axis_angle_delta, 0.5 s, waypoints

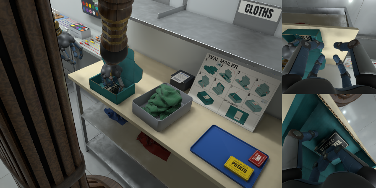R 485 239 890, 0 0 -100, 0 100 0, 112, tips 0 -62 181, -26 0 112, 0 70 182, 16 0 145. L 387 463 1052, 34 -17 -93, -62 70 -36, 50, tips 0 35 179, 35 0 178, 0 -35 179, -35 0 179. Base. Camera -288 -615 1733, 62 49 -61, 65 -76 4

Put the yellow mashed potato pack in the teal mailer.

right position: 0.0 0.0 0.0; gripper: 13.0; thumb: 0.0 -1.2 -0.1; index: 0.0 0.0 0.2; middle: 0.0 0.5 -0.2; ring: 0.4 0.0 -0.6
left position: 0.0 0.0 0.0; rotation: 1.00 0.03 -0.01 0.1; gripper: 5.0; thumb: 0.0 -0.1 0.0; index: 0.0 0.0 0.0; middle: 0.0 0.0 0.0; ring: 0.0 0.0 -0.1
base: 0.0 0.0 0.0
